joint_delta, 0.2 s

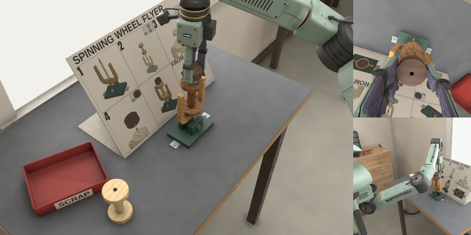R joints 49 111 -71 74 106 -113 -161, 767 -82 222, 0 0 -100, -22 97 0, 46. Torso joints 614. Base. Camera 409 510 763, 40 -58 -72, -83 -56 -1

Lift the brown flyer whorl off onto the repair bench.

R496506504489501492498494 B500500500
